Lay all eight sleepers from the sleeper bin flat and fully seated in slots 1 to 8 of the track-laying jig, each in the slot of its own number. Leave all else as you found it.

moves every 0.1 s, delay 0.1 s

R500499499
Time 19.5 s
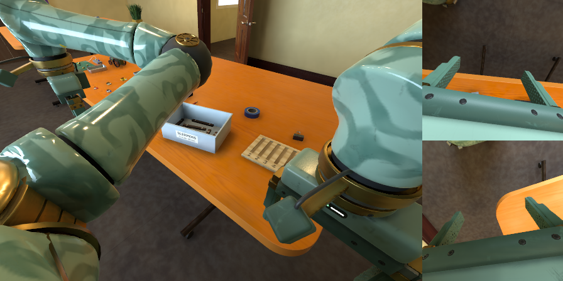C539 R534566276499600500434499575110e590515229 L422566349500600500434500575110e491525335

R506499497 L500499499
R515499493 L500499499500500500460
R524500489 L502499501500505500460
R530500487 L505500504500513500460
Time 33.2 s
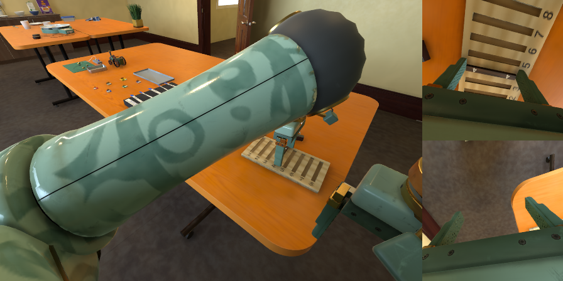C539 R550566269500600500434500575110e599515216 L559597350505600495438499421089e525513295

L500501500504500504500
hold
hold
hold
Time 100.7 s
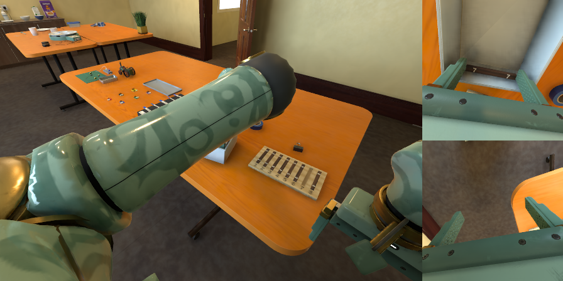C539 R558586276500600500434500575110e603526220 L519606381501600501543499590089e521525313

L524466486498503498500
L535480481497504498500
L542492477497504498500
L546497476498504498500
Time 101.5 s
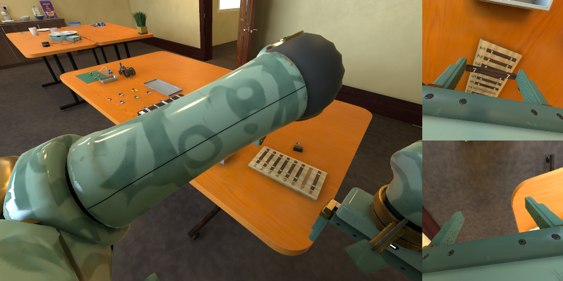C539 R558586276500600500434500575110e603526220 L547591366505600495552501586089e526519301

L545501476498504497500
L544506476498504498500e504510497
L542515477498504498500e503514501
L536526481498504497500
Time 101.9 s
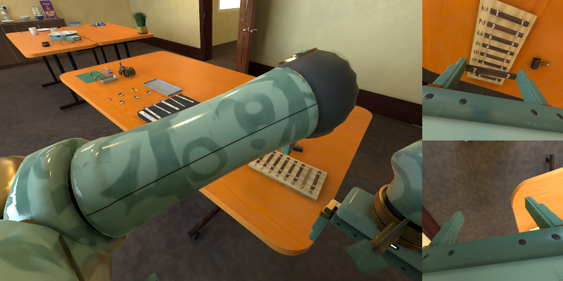C539 R558586276500600500434500575110e603526220 L566592355508599492557502582089e529522297

L527535485498504497500
L518539491499503498500
L511535495
L505527498500500499500
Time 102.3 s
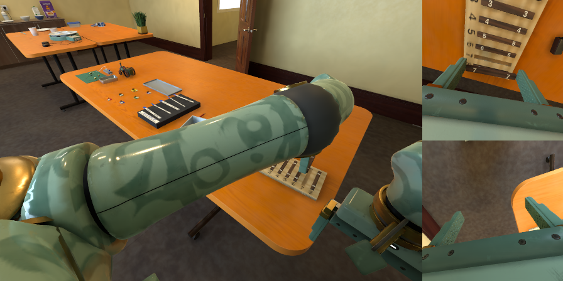C539 R558586276500600500434500575110e603526220 L578605348510599488561503579089e530533300

L502516499
L500507500
hold
L499500500
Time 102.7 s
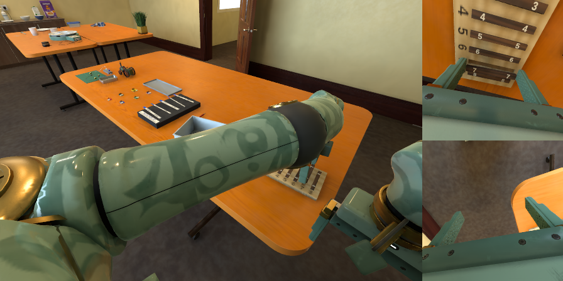C539 R558586276500600500434500575110e603526220 L580613348511599488561503579089e529538301

hold
hold
L499503499500501500500
L499507498
L499508499
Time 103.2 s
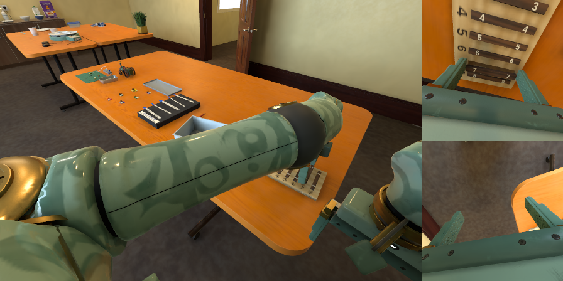C539 R558586276500600500434500575110e603526220 L580615348510599488562503578089e529539301

L499505500
hold
L500501501501500500500
L500501501504500502500
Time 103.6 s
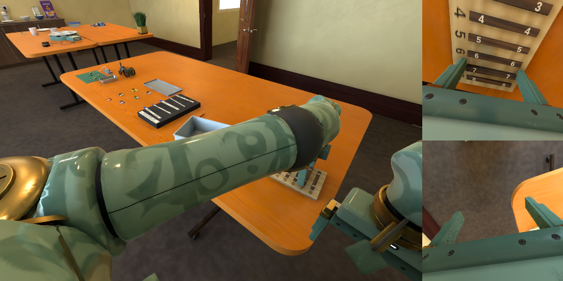C539 R558586276500600500434500575110e603526220 L580616348511599488562502578089e529540301

L500501500506500505500
L499501499507500507500
L499501499506500507500e501503498
hold
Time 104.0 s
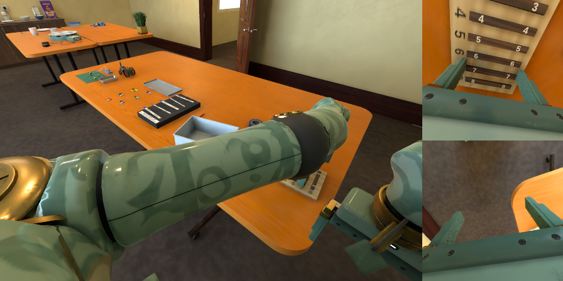C539 R558586276500600500434500575110e603526220 L580617348503600497562500578089e530541299

L500500500501500501500
hold
hold
L500500499500500500510
L500500499500500500506
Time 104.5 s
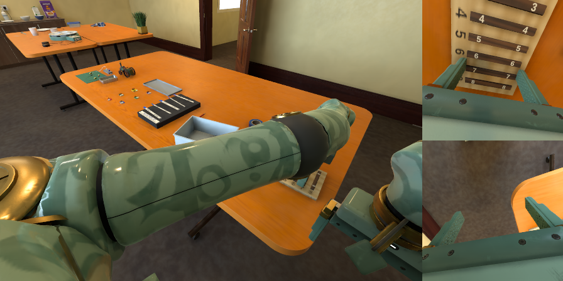C539 R558586276500600500434500575110e603526220 L580617348501600499562500579089e530542299

hold
hold
L498494501
L497484502e500485498
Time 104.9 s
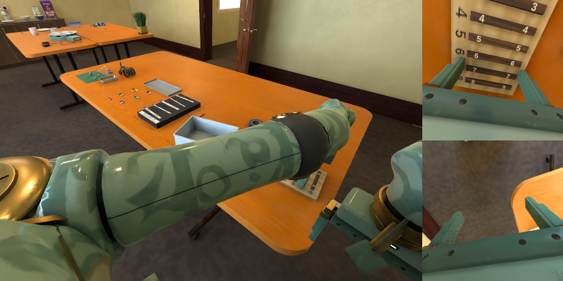C539 R558586276500600500434500575110e603526220 L580617348501600499562500579095e530542299

L490475506e501476498
L479472514e499472499
L471472520
L468472523
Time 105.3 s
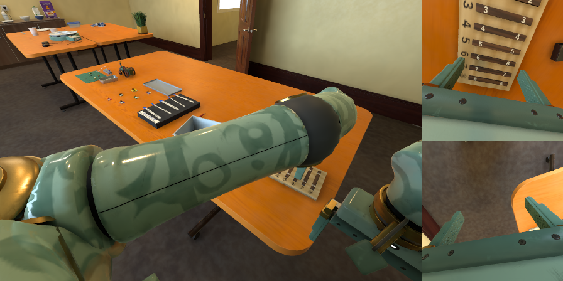C539 R558586276500600500434500575110e603526220 L575609351501600499562500578095e530533298

L467474523500500501500
L465475525
L466479524
L468482523
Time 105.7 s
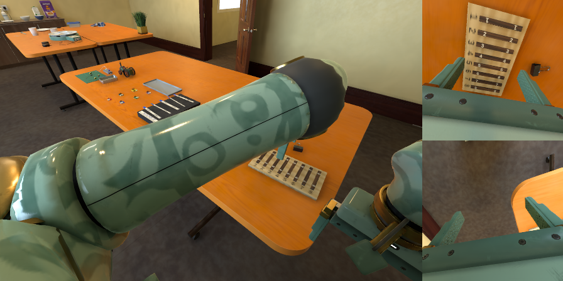C539 R558586276500600500434500575110e603526220 L562598361501600499562500578095e528523300

L472485519501500501500
L479488515e492490510
L487493509
L493496505
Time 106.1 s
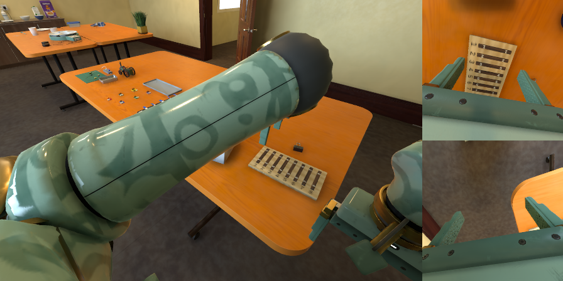C539 R558586276500600500434500575110e603526220 L551592369500600500562500578095e524518305

hold
hold
hold
hold
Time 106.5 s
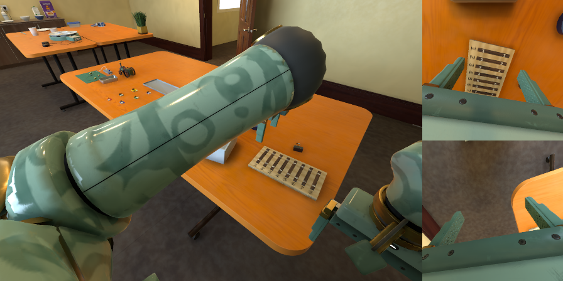C539 R558586276500600500434500575110e603526220 L549591371500600500562500578095e523518306

hold
hold
hold
hold
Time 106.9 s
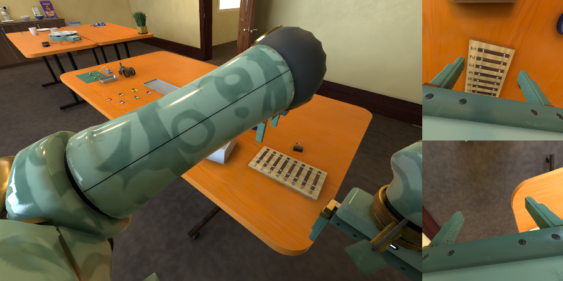C539 R558586276500600500434500575110e603526220 L549591371500600500562500578095e524518306

hold
hold
hold
hold
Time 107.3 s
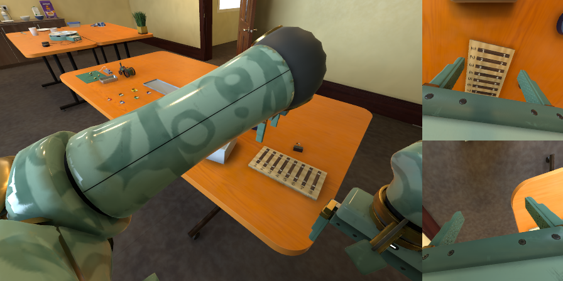C539 R558586276500600500434500575110e603526220 L549591371500600500562500578095e524518306

done
